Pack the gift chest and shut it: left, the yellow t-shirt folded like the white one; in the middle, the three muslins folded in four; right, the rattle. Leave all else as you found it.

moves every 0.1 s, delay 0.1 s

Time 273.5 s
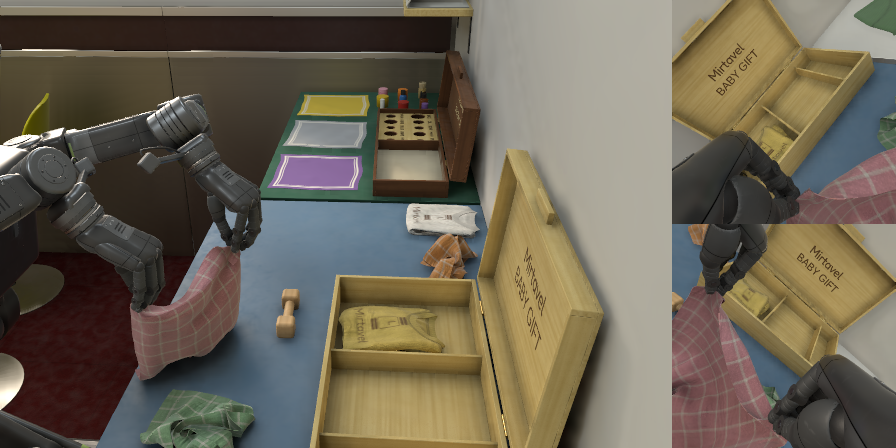C528 R420637452500600500600500501000t513546624i522549625m503548626r487547622l473549610e362596381 L448638493500600500409500540000t515461625i521452625m506447627r487453622l472451609e412613579

R496483519500491500500 L477483532
R495485519501492500500 L476486530
R495489519501492499500 L474489529
R495492518500493499500e504491508 L473492527501501501500
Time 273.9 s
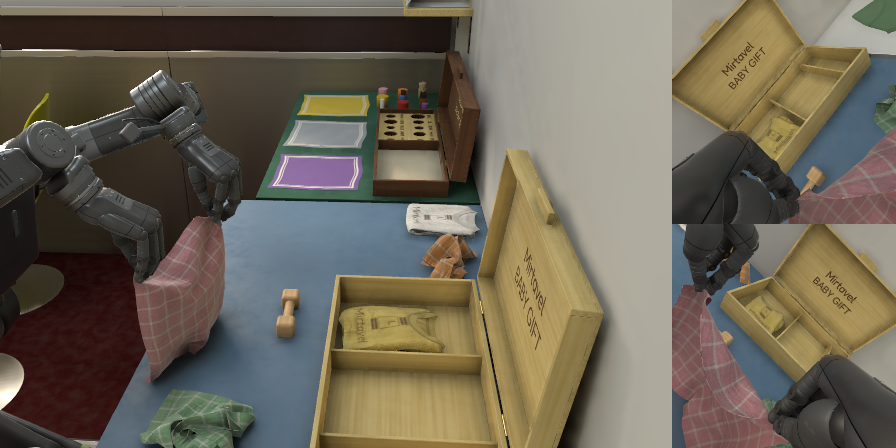C528 R419631460500600500599500513000t513546623i522549625m503549626r487547622l473549610e364593384 L438632506501600500409501541000t515461625i521452625m506447627r487453622l472451609e408611591

R493495517500494500500 L471494526
R492495517500494500500 L469495524
R491497515500495500500 L471497521e487497520
R492498513500496500500 L474498517e488497518
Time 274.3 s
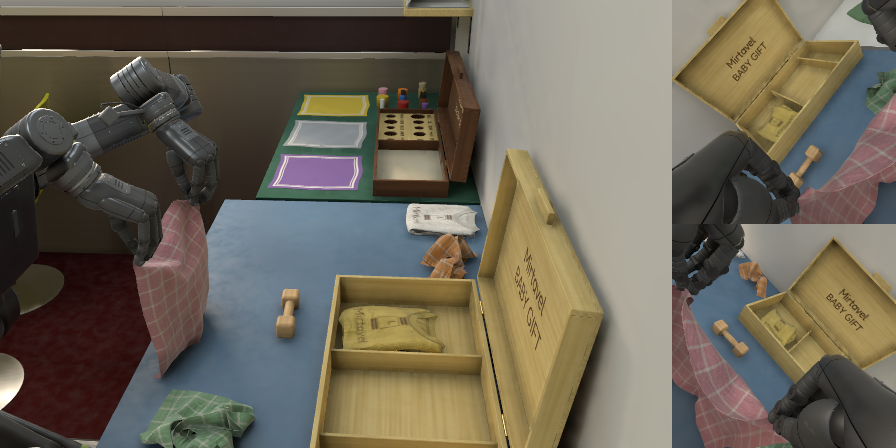C528 R417629466500600500598500521000t513546623i522549625m503549626r487547622l473549610e365591386 L427630515500600500409500542000t515461625i521452625m506447627r487453622l472451609e404611599

R494499509500497500500 L480498512
R496499506 L486499507
R497499502 L493499503
L498499501
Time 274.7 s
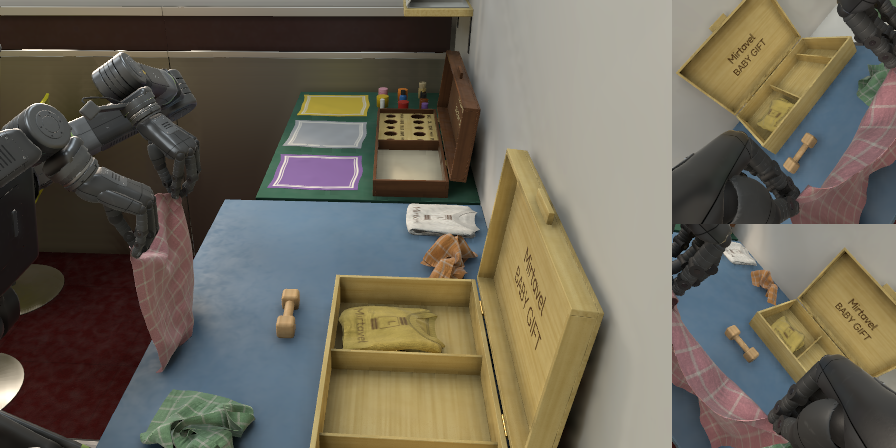C528 R414629470500600500597500526000t513546623i522549625m503549626r487547622l473549610e367589389 L418629521500600500409500542000t515461625i521452625m506447627r487453622l472451609e399610604

L499499500
R499499500
hold
hold
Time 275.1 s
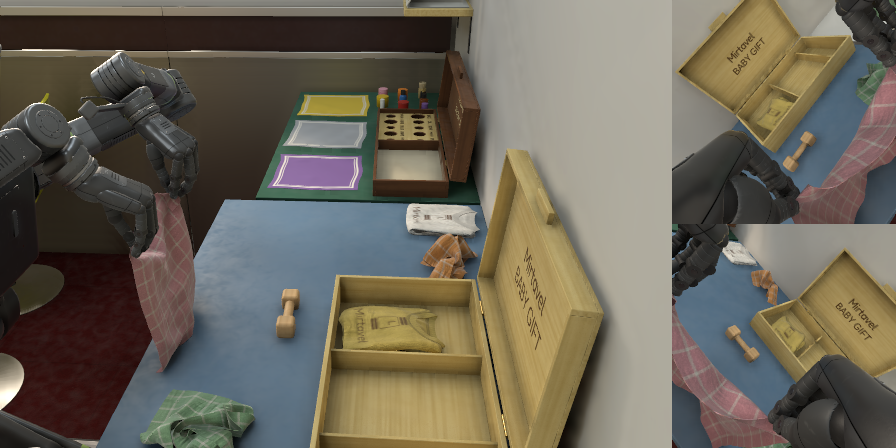C528 R414628470500600500597500526000t513546623i522549625m503549626r487547622l473549610e367589388 L418629521500600501409500542000t515461625i521452625m506447627r487453622l472451609e399610604

L499499499
hold
L499499499
hold
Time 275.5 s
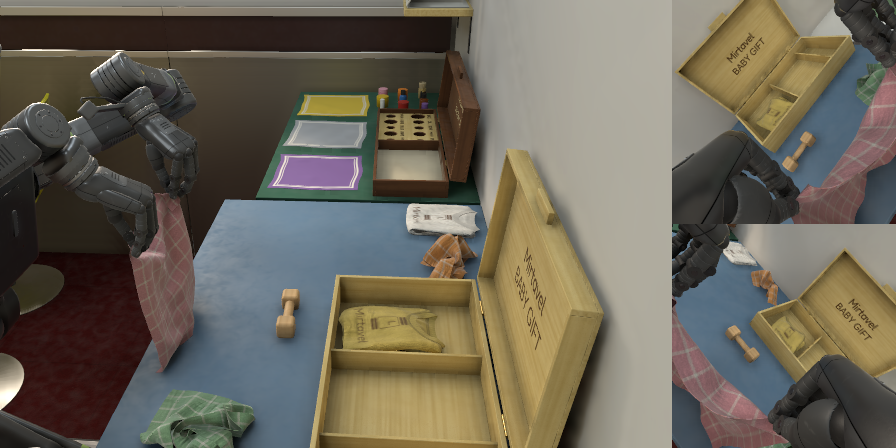C528 R414628470500600500597500526000t513546623i522549625m503549626r487547622l473549610e367589388 L418629521500600501409499542000t515461625i521452625m506447627r487453622l472451609e400610604

hold
hold
hold
hold
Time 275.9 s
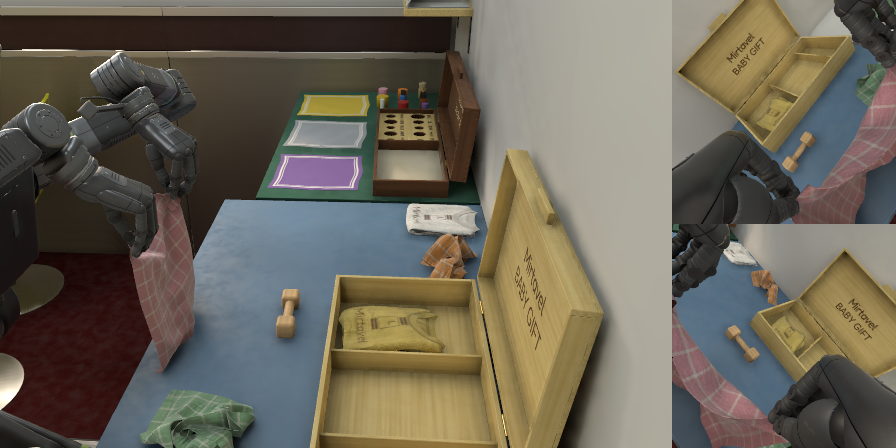C528 R414628470500600500597500526000t513546623i522549625m503549626r487547622l473549610e367589388 L418629520500600501409499542000t515461625i521452625m506447627r487453622l472451609e400610604

R500499497500501500500 L501498504499498500500
R502499494500502500500 L504497508499497500500
R506500492500503500500 L508497510499497499500
R511501492500503500500 L512498509500497499500
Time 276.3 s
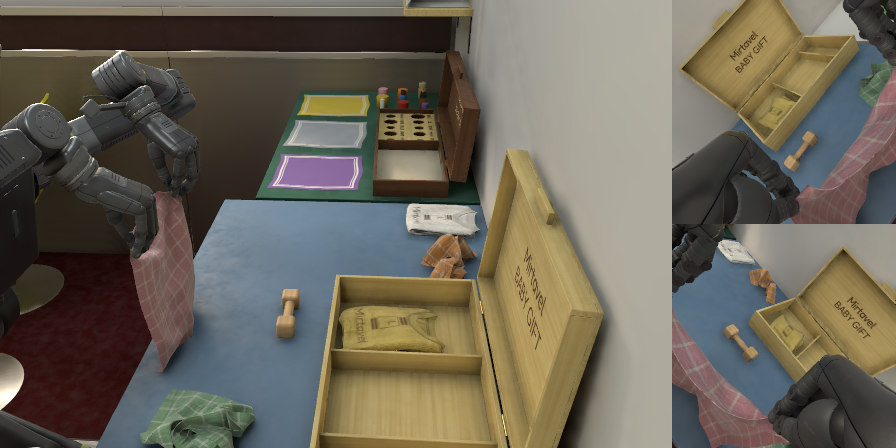C528 R414628469500600500597500524000t513546623i522549625m503549626r487547622l473549610e366590388 L419629522500600500408500540000t515461625i521452625m506447627r487453622l472451609e399610605

R518504494 L518502505
R523508496 L524508500
R526512497 L527512497
R526514497 L527513497
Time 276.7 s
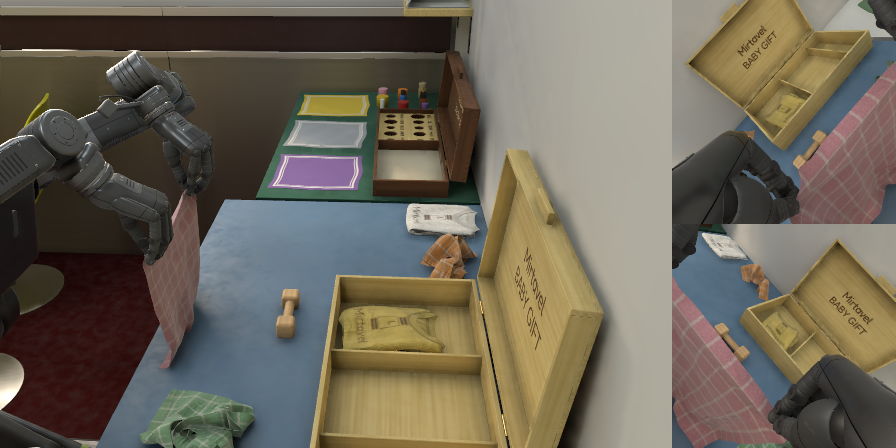C528 R422630467500600500598500522000t513546623i522549625m503549627r487547622l473549610e369592388 L427630524500600500407500538000t515461625i521452625m506447627r487453622l472451609e399613606

R526514497e510506504 L525514498
R525513497 L524514498
R524514498 L524514498
R524515498 L524515498
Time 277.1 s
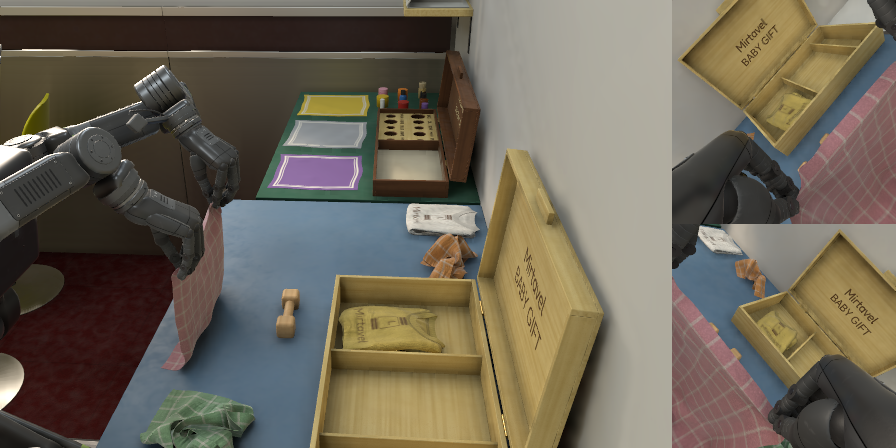C528 R433636466500600500598500522000t513546623i522549625m503549626r487547622l473549610e373595390 L438636523500600500407500538000t515461625i521452625m506447627r487453622l472451609e401617604

R523516497 L524516498e504508496
R523517497 L523516498e503506497
R523517497 L523517498
R522517497 L522517498
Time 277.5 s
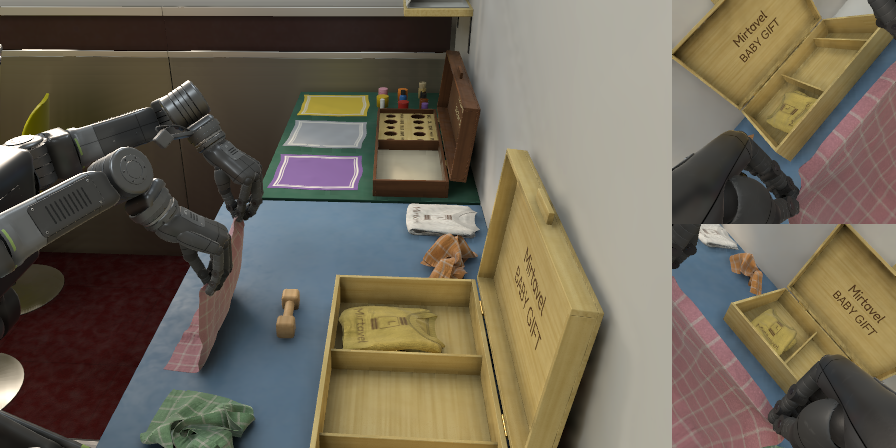C528 R443644465500600500598500522000t513546623i522549625m503549626r487547622l473549610e378599392 L448643522500600500407500538000t515461625i521452625m506447627r487453622l472451609e403621603

R522518498 L522518498
R521518498 L521518498
R521519497 L521519498
R520519497 L520519498
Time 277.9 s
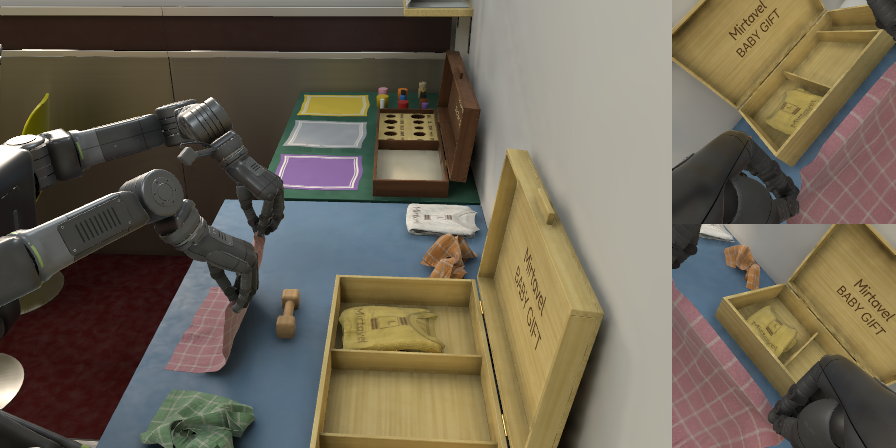C528 R454652464500600500598500522000t513546623i522549625m503549626r487547622l473549610e384604395 L459652521500600500407500538000t515461625i521452625m506447627r487453622l472451609e405626600

R517517498 L518517499
R514514498e507505506 L515514499
R510511499 L510510499
R507506499 L506506500
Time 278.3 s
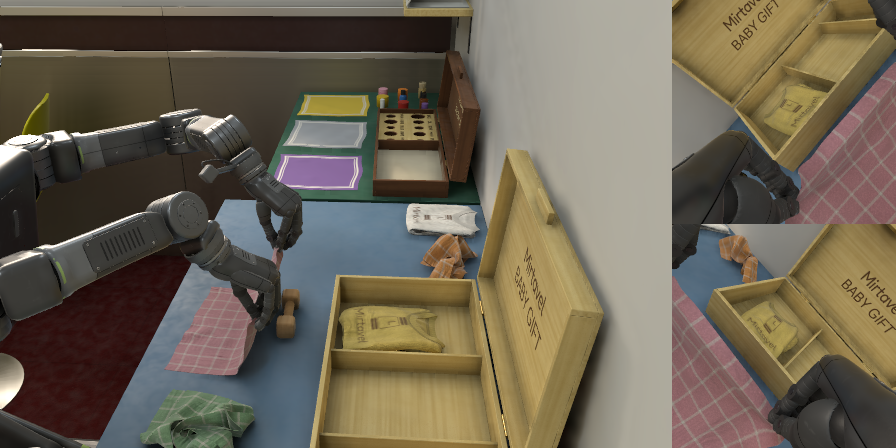C528 R461660463500600500598500522000t513546623i522549625m503549627r487547622l473549610e387607397 L467660520500600500407500538000t515461625i521452625m506447627r487453622l472451609e407629597

R503503499 L503503500
hold
hold
hold
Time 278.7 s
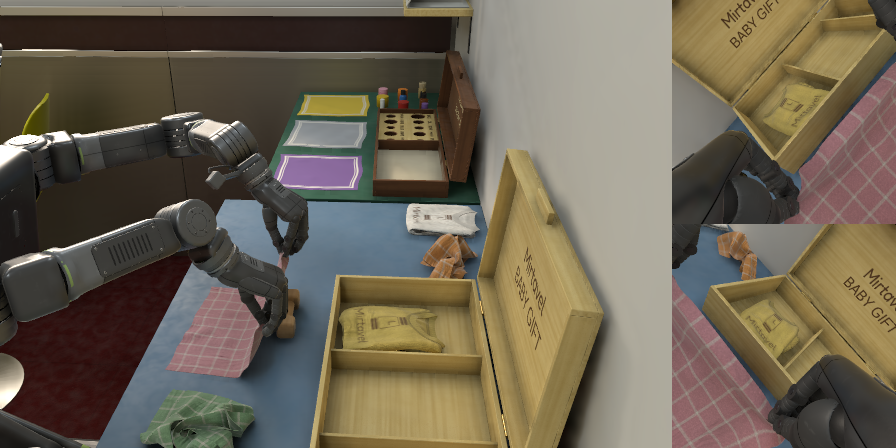C528 R463661463500600500598500522000t513546623i522549625m503549626r487547622l473549610e387608397 L468661520500600500407500538000t515461625i521452625m506447627r487453622l472451609e407630597

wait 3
R495499501 L496498501
R491499503 L494499503
R486498505 L490499505
R482499507t506530485 L487499506
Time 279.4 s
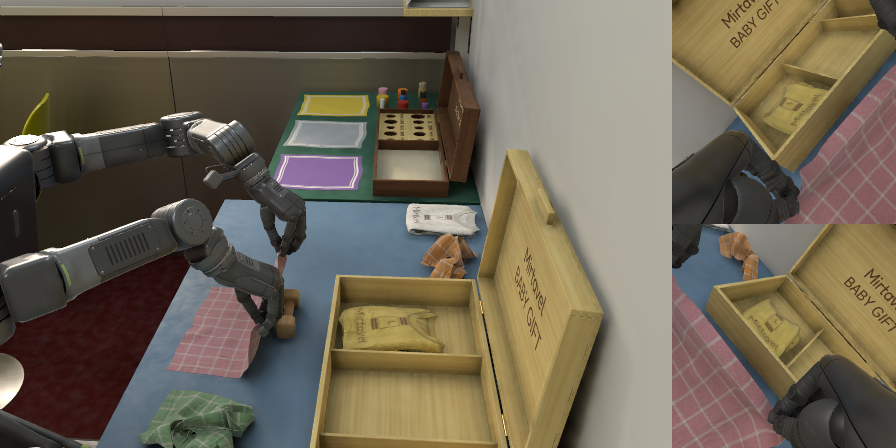C528 R460661464500600500598500521000t513546623i522549625m503549626r487547622l473549610e387607397 L466661521500600500407500538000t515461625i521452625m506447627r487453622l472451609e406630599

R478499508 L483499507
R475500509500501500500 L481500507
R473502508 L480502507
R473504507 L479504506e492500512
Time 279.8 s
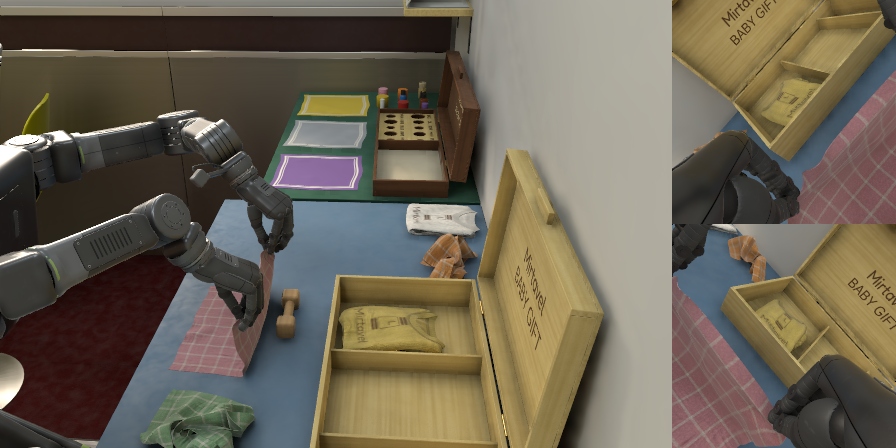C528 R450662468500600500598500521000t513547624i522549625m502549627r487547622l473549610e385606395 L459662524501600500407501538000t515461625i521452625m506447627r487453622l472451609e403631604

R474508506500501499500 L478508506e491501513
R475512506 L478511505499501499500
R476515506501501498500 L478515505499501498500
R476517505501501498500 L478517505499501498500
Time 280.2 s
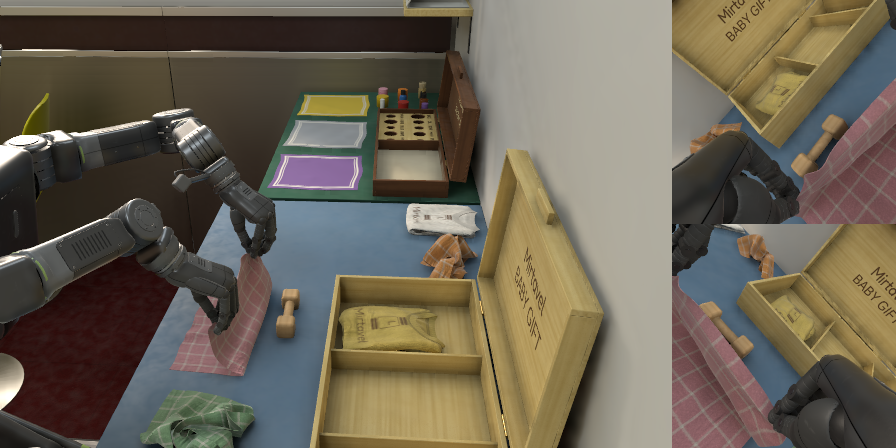C528 R441666470502600500598498519000t513547624i522549625m502549627r487547622l473549610e383607393 L451666526502600499408502538000t515461625i521452625m506447627r487453622l472451609e400632608

R476517504501501498500e499504498 L478517504499501498500
R477517504500501498500e501505499 L478517504499501498500
R478517504500501497500e503508501 L479518504499501497500
R478520504500501497500 L480519504499501497500
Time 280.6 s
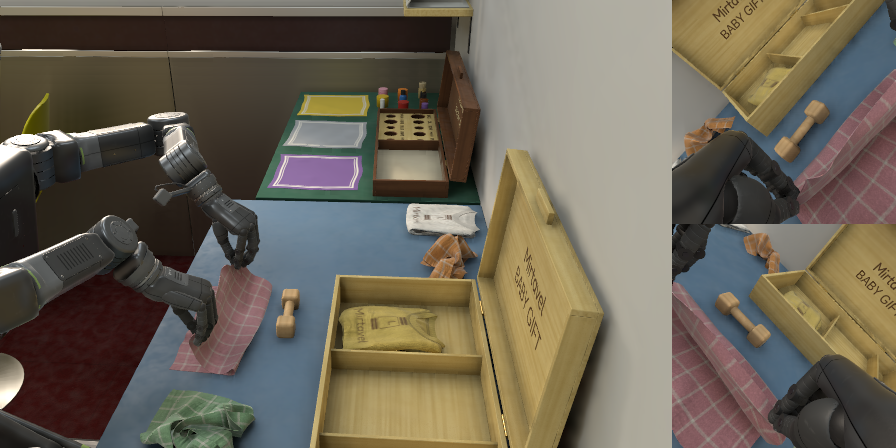C528 R431674472506600501598494518000t513547624i522549625m502549627r487547622l473549610e383610392 L441674528506600497408507539000t515461625i521452625m506447627r487453622l472451609e393637615

R479520504500501497500 L481519503499501497500
R480519504500501498500 L482519502
R484518502500501499500 L485519502499500499500
R488516501 L489516502
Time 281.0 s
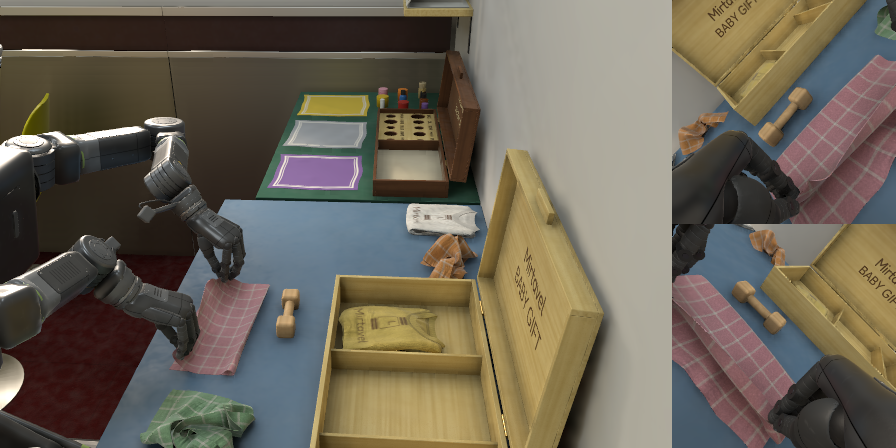C528 R423683474509600501598491516000t513547624i522549625m502549627r487547622l473549610e386616393 L434683529509600496409510540000t515461625i521452625m506447627r487453622l472451609e389641618

R492513501 L492512501
R495509500 L495508500
L497504500
hold
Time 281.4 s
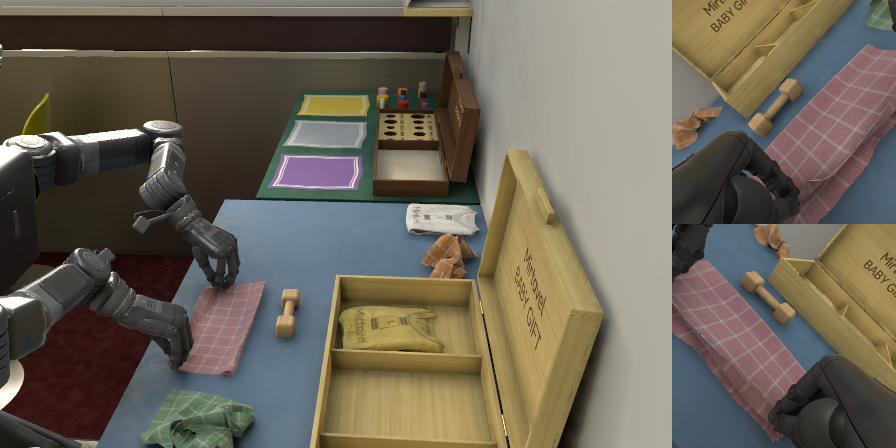C528 R421687474509600501598491516000t513547624i522549625m502549627r487547622l473549610e387619393 L432687530509599496409510540000t515461625i521452625m506447627r487453622l472451609e388644619

R499499500
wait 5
R499499499
hold
hold
hold
R498500499t505526487i498485493m502490494r500501500l499501500 L498499500t504467485i498515493m499510494r500499500l500499500
R497500499t504511494i499495497m502499496r500507500l500503499 L497499500t502482492i499502499m498503496r500494500l499494500
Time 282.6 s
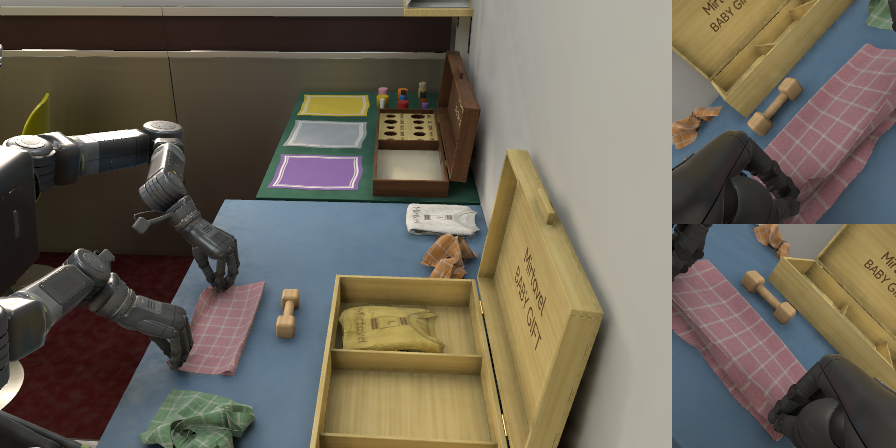C528 R421687474509600501598491516000t513547624i522550625m502549627r487547622l473549610e387619393 L432687530509600496409510540000t515461625i521452625m506447627r487453622l472451609e388643619

R497499499t503492500i500501498m501508499r500509500l499510500 L497500501t501500498i500492500m498495498r500486501l499487501
R497499500t502485501i501509500m501510499r500509500l500513500 L497500501t501507499i500489500m499493499r500490500l500488500
R497499500t501483502i500512501m501510500r500508500l500509500 L497499501t501509500i500489499m500493500r500492500
R497499500t501490501i500508500r500506500l500505500 L497499501t500507501i500493500l501496499
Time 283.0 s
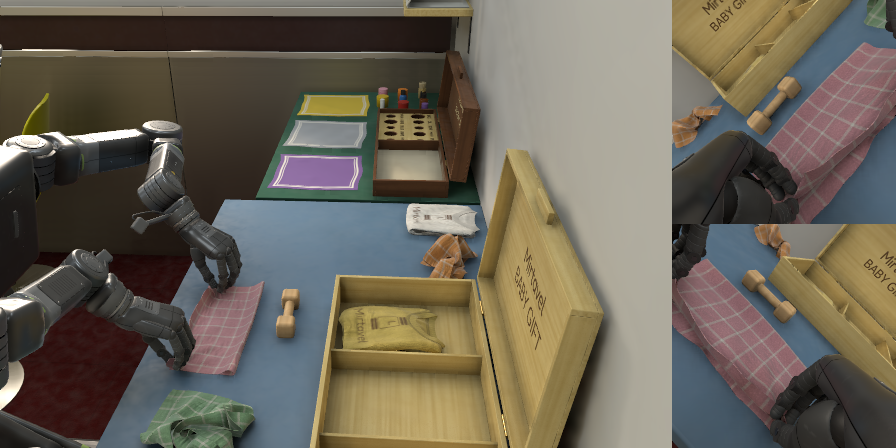C528 R420687474509600501598491516005t515538624i521557625m503558625r487557621l472560609e387619393 L431687530509600496409510540007t515464624i521442625m504441625r487441622l472439610e387644619

Rt500497500i500501499m501502500 Lt500502500i500498500m500499500
Rt500501500 Li500501500l500499500
Ri500499500 Lt500499500
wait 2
R498499499 L498499501
R496499499 L496499502e497496502
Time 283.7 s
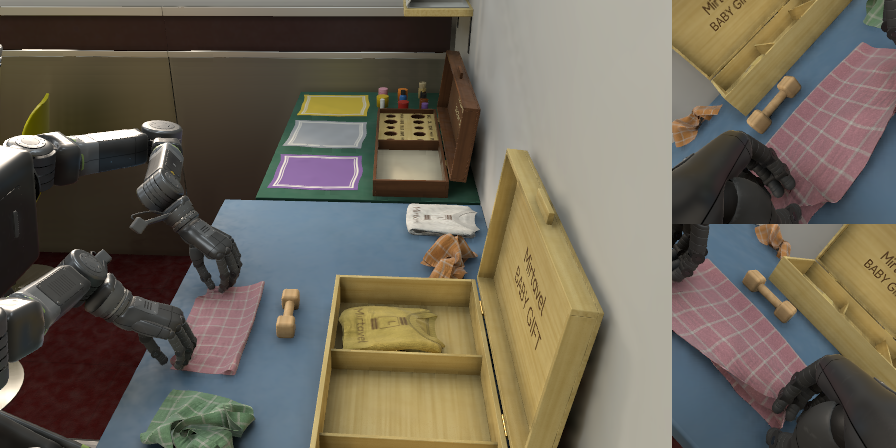C528 R420687474509600501598491516014t515533624i521561625m504562625r487561622l472563609e386619393 L431687530509600496409510540014t515467624i521439625m504439625r487438622l472436609e387644620

R495498498501500499500 L493499504
R494498498 L491499506
R493497498 L489500509
R493494498 L488498510
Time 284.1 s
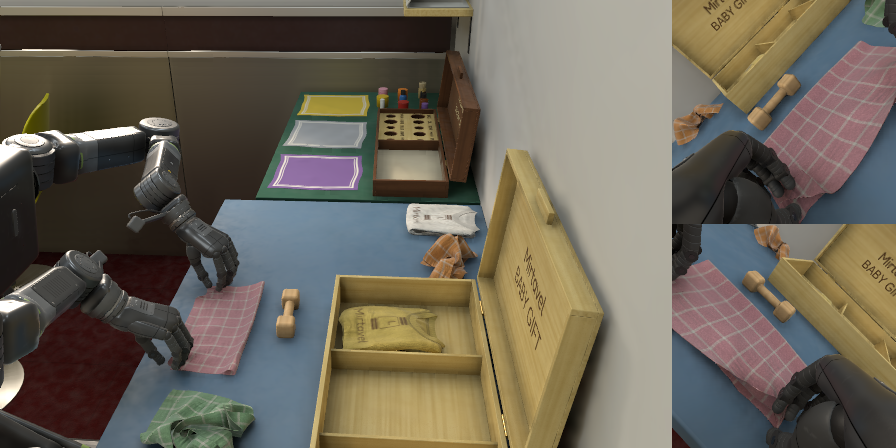C528 R418687473510599502598490516014t515533624i521561625m504562625r487561622l472563609e385619392 L428688532509599496409510540014t515467624i521439625m504439625r487438622l472436609e385642622

R494491498 L489497510
R495489498 L492496508
R498488499 L496494505
R499487499 L499492503
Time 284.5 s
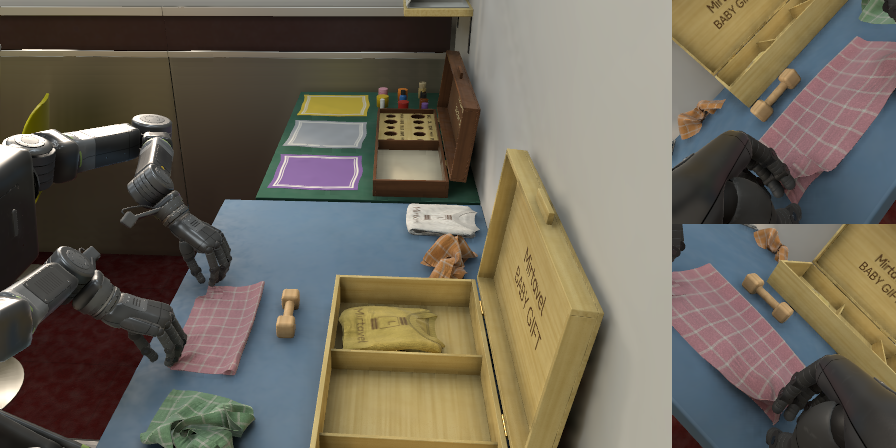C528 R416683472510599502598490516014t515533624i521561625m504562625r487561622l472563609e384616390 L424687536509599496409510540014t515467624i521439625m504439625r487438622l472436609e379641626

R500487500 L500489502
R500487501 L500486502
R502486502 L500483502
R503485502 L500481501
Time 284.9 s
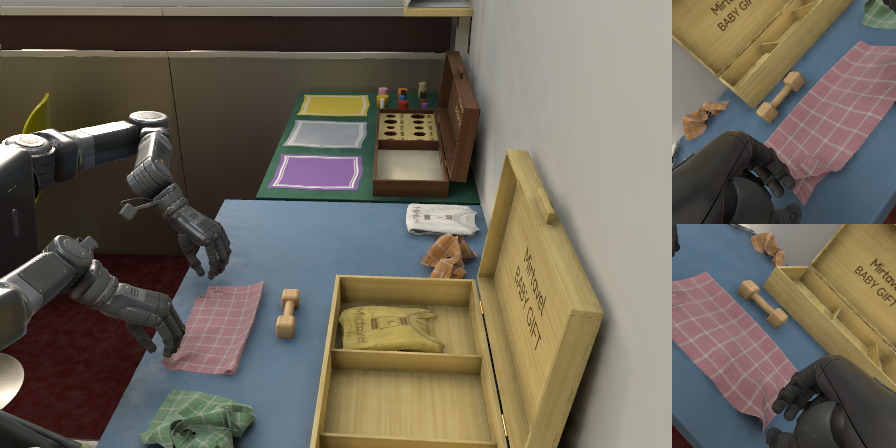C528 R416678473510599502598490516014t515533624i521561625m504562625r487561622l472563609e383613390 L425682537509599496409510540014t515467624i521439625m504439625r487438622l472436609e378639626

R503486502 L501481501
R503488502 L501483500
R503491502 L501487500
R502493502e500492502 L500490499
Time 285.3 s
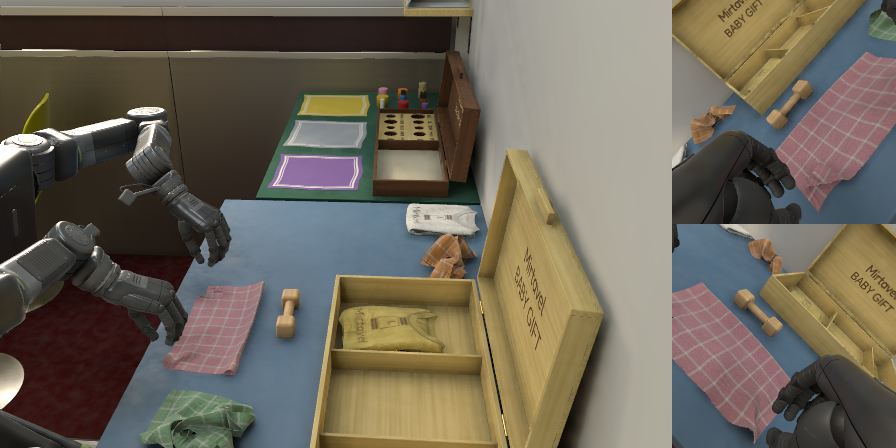C528 R418673474510599502598490516014t515533624i521561625m504562625r487561622l472563609e383610391 L425675538509600496409510540014t515467624i521439625m504439625r487438622l472436609e379636626

L500494499
hold
hold
hold
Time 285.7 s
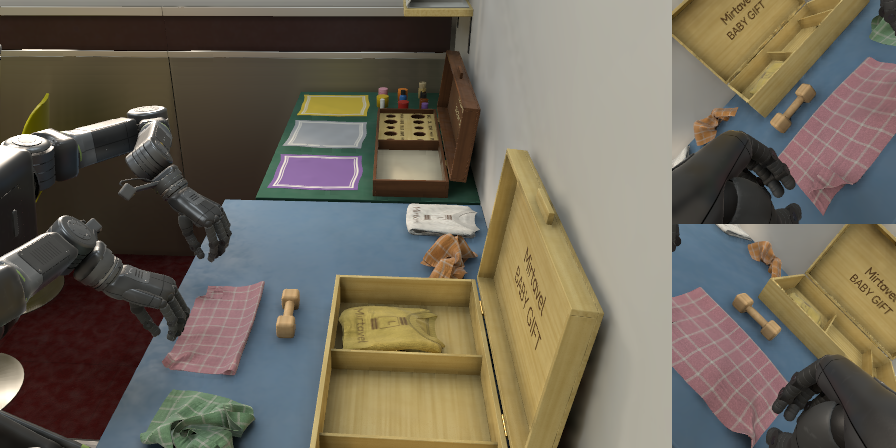C528 R418672474510599502598490516014t515533624i521561625m504562625r487561622l472563609e383609392 L425673538509600496409510540014t515467624i521439625m504439625r487438622l472436609e379636626

L500499498499502499500
L502499495499505498500
L504500492498509496500
R500499499 L505500488496512495500
L506501487495513494500e495501503
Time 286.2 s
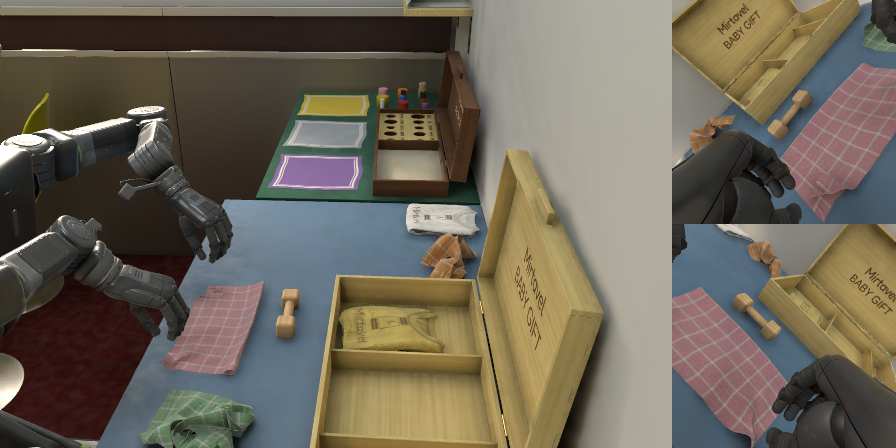C528 R418672474510599502598490516014t515533624i521561625m504562625r487561622l472563609e383609392 L427673536511599493412513546014t515467624i521439625m504439625r487438622l472436609e379636626

L507502486495514493500
L508503486495514493500
L507505487495513494500
L506506488496512495500
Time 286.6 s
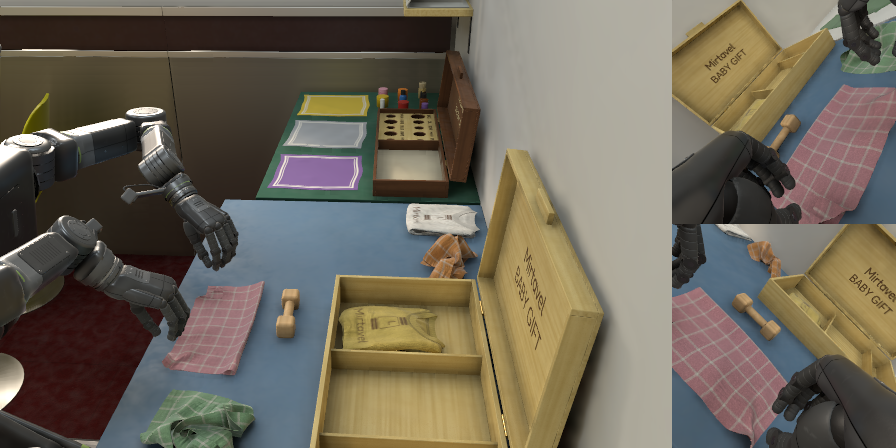C528 R419672474510599502598490516014t515533624i521561625m504562625r487561622l472563609e383609392 L430674530518597484425524561014t515467624i521439625m504439625r487438622l472436609e377638627

L504506490497510496500
L503507492497508497500
L503508494498506497500
L502509495498505498500
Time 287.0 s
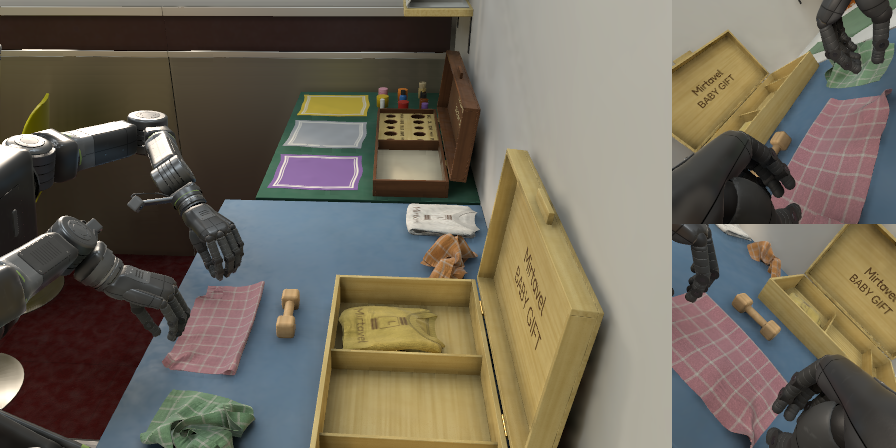C528 R419672474510599502598490516014t515533624i521561625m504562625r487561622l472563609e383609392 L433678525521595475437532571014t515467624i521439625m504439625r487438622l472436609e378640627

L501509497499503498500
L499511498
L499513499
L499511500
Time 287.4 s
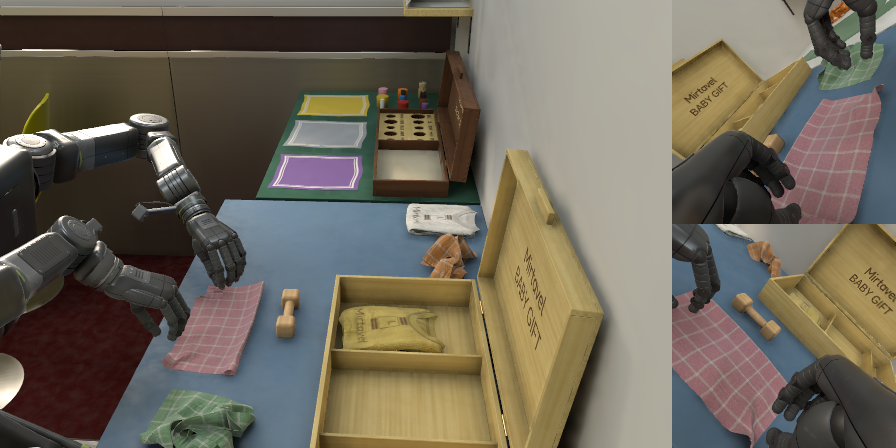C528 R419672474510599502598490516014t515533624i521561625m504562625r487561622l472563609e383609392 L434682524522594474441534573014t515467624i521439625m504439625r487438622l472436609e378642626

L499508500
L499504500
hold
hold
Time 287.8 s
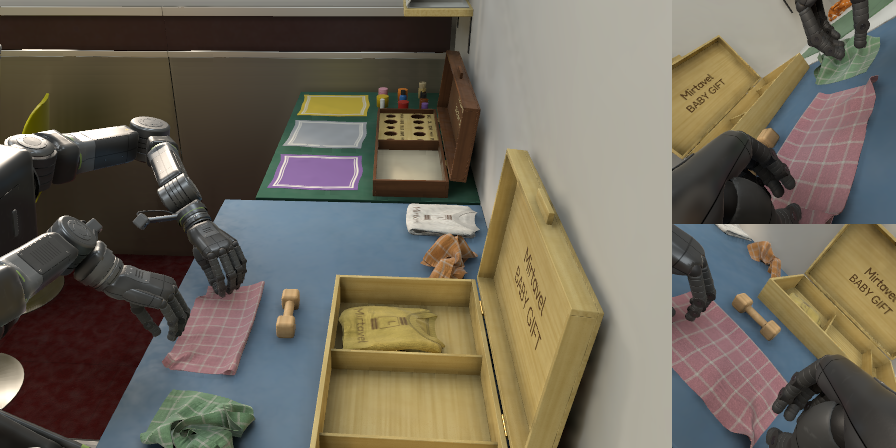C528 R419672474510599502598490516014t515533624i521561625m504562625r487561622l472563609e383609392 L434686524522594474441534573014t515467624i521439625m504439625r487438622l472436609e378644626

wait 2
L499501499
L499502499
L499503500
L500502500
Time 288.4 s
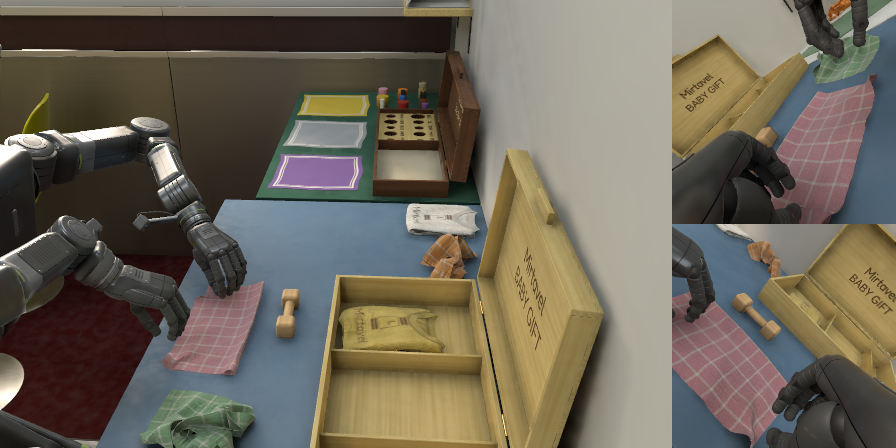C528 R419672474510599502598490516014t515533624i521561625m504562625r487561622l472563609e383609392 L434687524522594474441534573014t515467624i521439625m504439625r487438622l472436609e378644626

L500502500500500501500
L499502499
L499499499500500500500
hold
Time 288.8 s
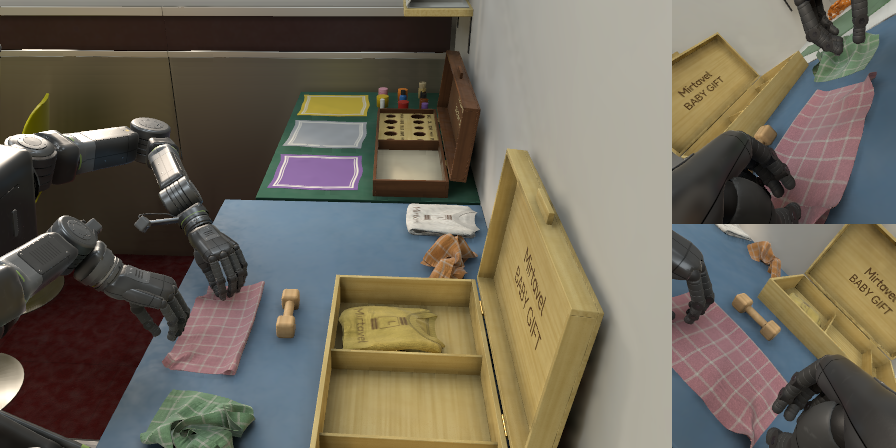C528 R418672474510599502598490516014t515533624i521561625m504562625r487561622l472563609e383609392 L434688524521594473440534573012t515466624i521439625m504439625r487438622l472436609e378644626

Lt500502501
Lt500502501
hold
L499499500t500502500
hold
L496499503t501503500
L493499506
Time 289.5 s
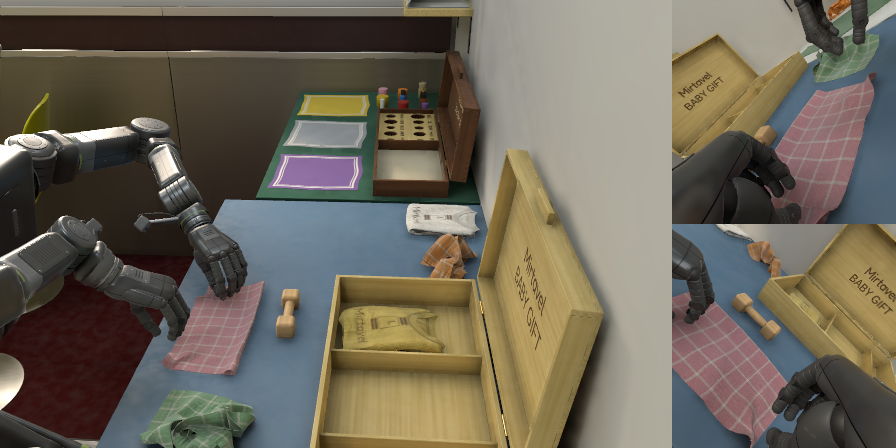C528 R419672474510599502598490516014t515533624i521561625m504562625r487561622l472563609e383609392 L434688524521594473440534573014t515467624i521439625m504439625r487438622l472436609e378644626

L491499508
L492499508
L492500508t500501501
L492500508
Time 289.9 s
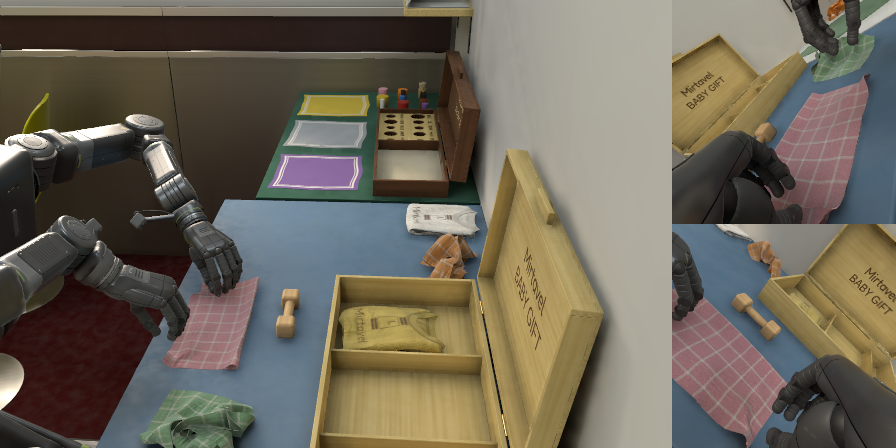C528 R418672474510599502598490516014t515533624i521561625m504562625r487561622l472563609e383609392 L431687527522594473440534573015t516468624i521439625m504439625r487438622l472436609e374643628

L491500508t499501501
L491499508
L492499508
L493500507
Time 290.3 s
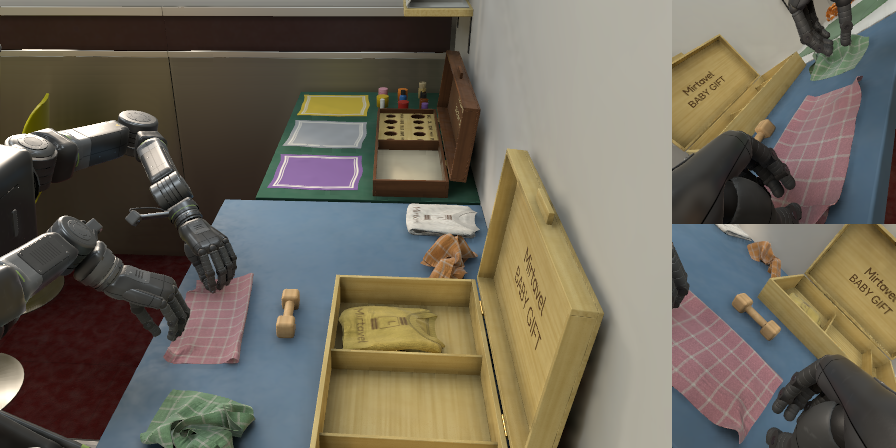C528 R419672474510599502598490516014t515533624i521561625m504562625r487561622l472563609e383609392 L427687531521594473440534573013t515467625i521439625m504439625r487438622l472436609e368641632

L492500508
L491500508
L491499508t500503500
L492499507t500504500
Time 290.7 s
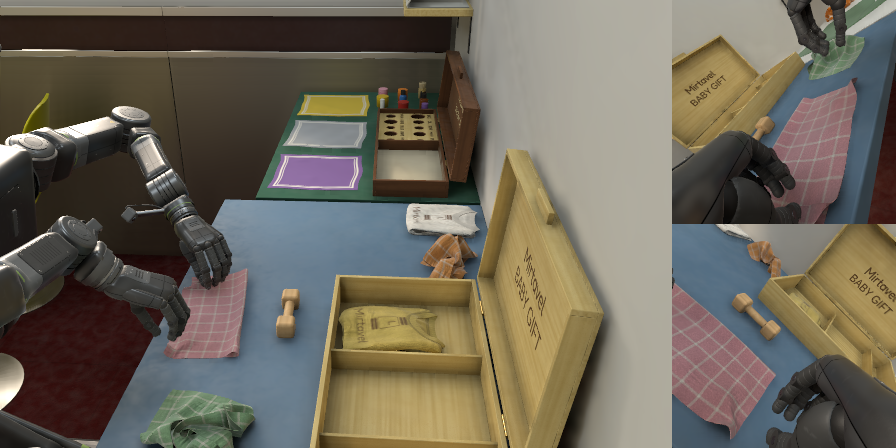C528 R419672474510599502598490516014t515533624i521561625m504562625r487561622l472563609e383609392 L424688535522594473440534573013t515467625i521439625m504439625r487438622l472436609e363639634

L495500504
hold
hold
L505499500
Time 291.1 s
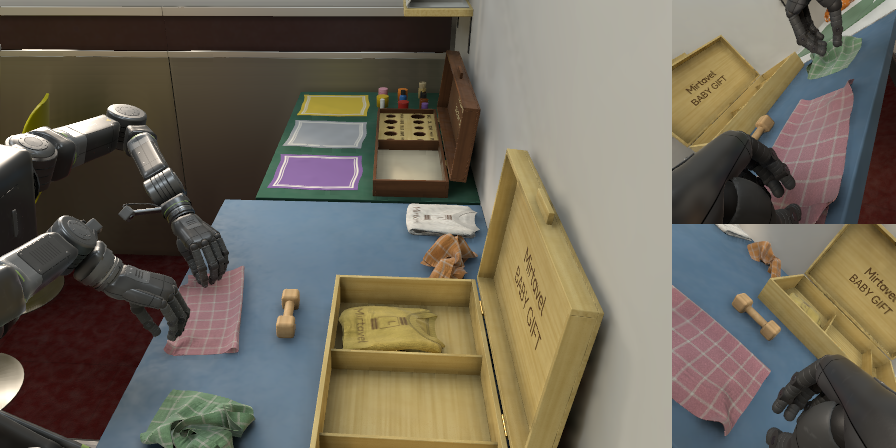C528 R419672474510599502598490516014t515533624i521561625m504562625r487561622l472563609e383609392 L423688536521594473440534573014t515467624i521439625m504439625r487438622l472436609e362638634

L511499499
L514499499
L515499499
L514500498
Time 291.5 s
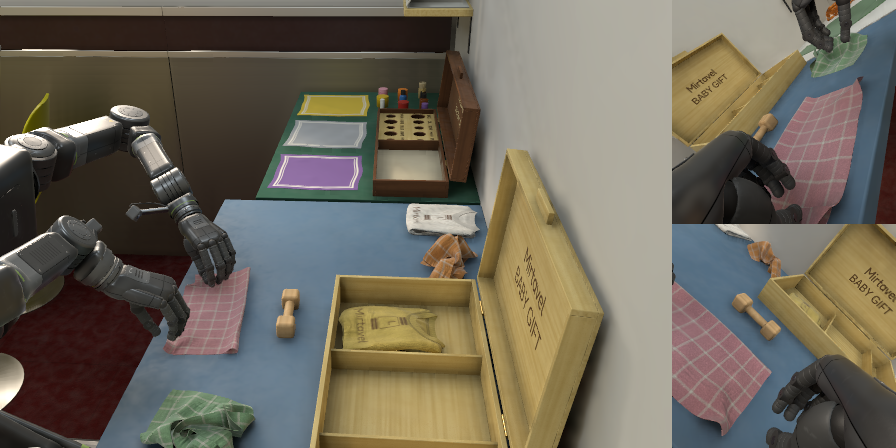C528 R419672474510599502598490516014t515533624i521561625m504562625r487561622l472563609e383609392 L427688536521594473440534573015t515468624i521439625m504439625r487438622l472436609e364639634

L514500498
L514499499t499501501
L513499499
L508500499
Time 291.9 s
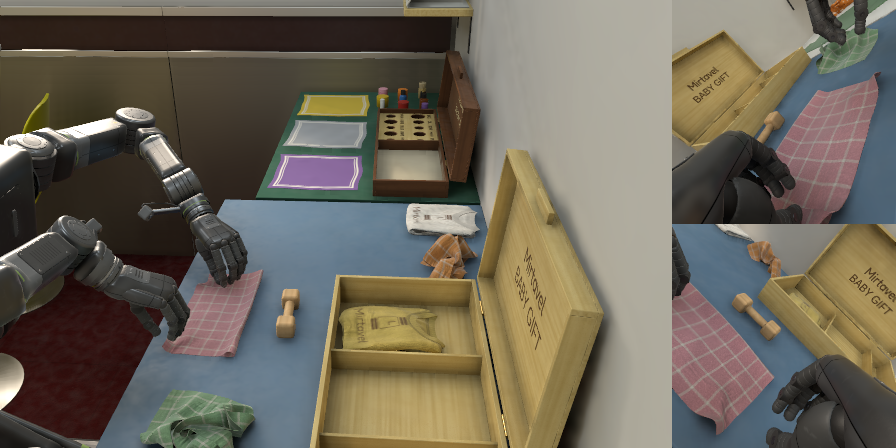C528 R419672474510599502598490516014t515533624i521561625m504562625r487561622l472563609e383609392 L434687535521594473440534573015t515469625i521439625m504439625r487438622l472436609e369640631

Lt499500500
hold
hold
L500500499504500503500
L500500498508500506500
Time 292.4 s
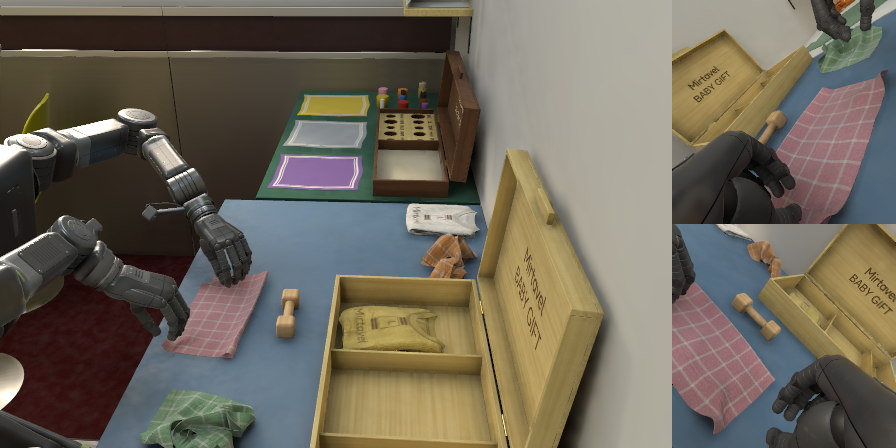C528 R419672474510599502598490516014t515533624i521561625m504562625r487561622l472563609e383609392 L435688535521594474440533573013t515467625i521439625m504439625r487438622l472436609e370640631

L501500497510500507500
L501500498510500507500
L501500498510500508500
L501500497510501508500t500502500
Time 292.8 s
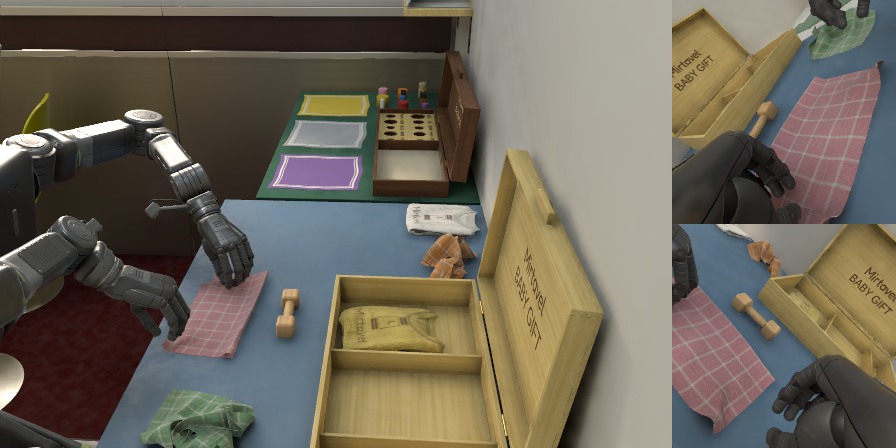C528 R419672474510599502598490516014t515533624i521561625m504562625r487561622l472563609e383609392 L435688535510599487438516576013t515467624i521439625m504439625r487438622l472436609e377640627

L501500497510501508500e521493487
L500500498509500507500t500502500
L500499499506500504500
hold
